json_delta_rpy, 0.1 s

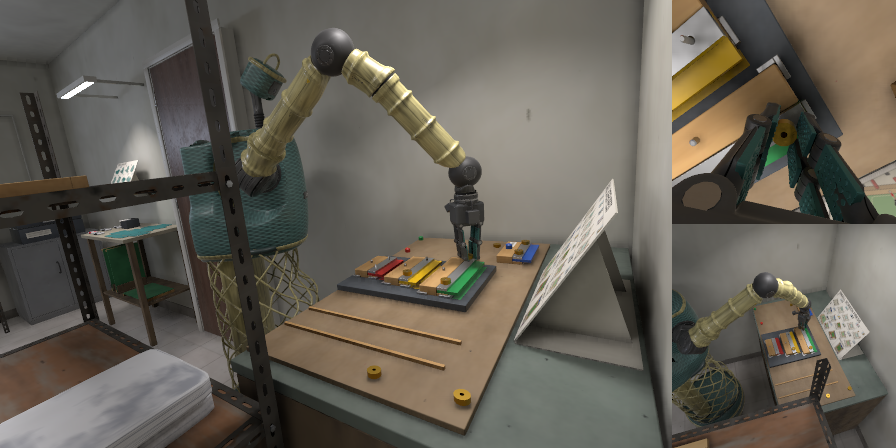R 762 -413 86, 0 1 -100, 98 20 0, 20. Camera 563 -1425 404, -17 97 -19, 98 15 -12

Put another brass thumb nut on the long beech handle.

{"arm": {"position": {"x": 0.1, "y": 0.2, "z": -0.8}, "grip": 0.00}}
